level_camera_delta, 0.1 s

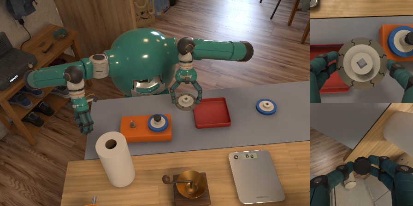R -374 937 707, 1 89 -46, 70 -33 -63, 22, tips 0 -20 145, 12 19 146, -12 19 146. L 55 939 841, -3 91 -41, -100 -1 6, 85, tips 0 53 146, 12 -49 146, -12 -49 147. Base. Camera 1980, -6 75 66, 100 9 0

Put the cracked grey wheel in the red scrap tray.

R500500500500500500485t500521491i500484494m500484494 L551503512502482499485t500484500i500516499m500511500 B500500500
